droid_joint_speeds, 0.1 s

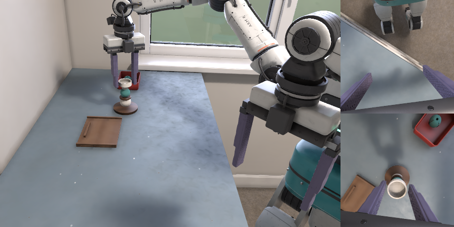R joints 10 129 -47 72 -41 76 60, 234 -707 110, 0 -1 -100, -97 24 0, 57. L joints 117 -1 -82 80 -64 101 -95, 365 -74 193, 0 0 -100, 0 100 0, 128. Torso joints 216. Base. Camera 782 78 555, -61 -61 -51, -73 68 6

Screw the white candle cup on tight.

[0.37, -0.22, 0.12, -0.03, -0.44, 0.23, -1.98, 0.56, 0.00, -0.01, 0.00, 0.00, 0.00, 0.00, 0.00, 0.00, 0.000, 0.000, 0.000, 0.00]
